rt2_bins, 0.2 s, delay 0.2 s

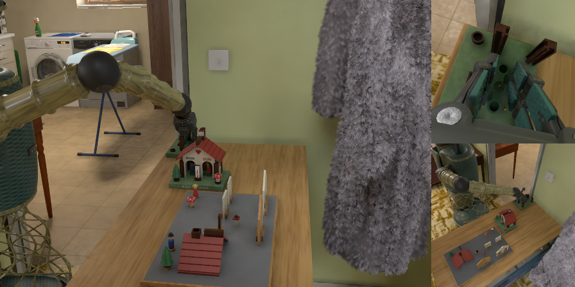R 743 272 854, 9 63 -77, 99 -14 0, 25. Camera 901 -1570 1469, -3 94 -33, 100 2 -2

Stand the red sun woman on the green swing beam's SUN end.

0 129 127 154 127 128 124 168
